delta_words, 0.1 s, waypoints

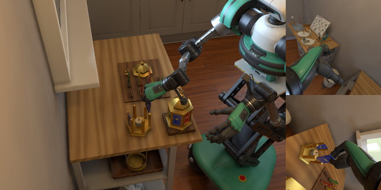R 21 1104 1099, -24 87 43, -91 -5 -42, 0, tips 15 39 124, 23 53 126, 6 53 125, -10 43 56, -22 41 51. L 241 906 783, -79 58 19, 25 3 97, 96, tips 15 12 123, 21 -106 124, 4 -106 125, -13 -107 122, -28 -104 102. Base. Camera 1298, 0 70 72, 100 1 0

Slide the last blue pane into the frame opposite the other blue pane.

R right 4 down 5 near 3 tipnear 1 open 1t501510496i499495498m500495498r500500500l501500501 L away 1 tipaway 0 B500501500
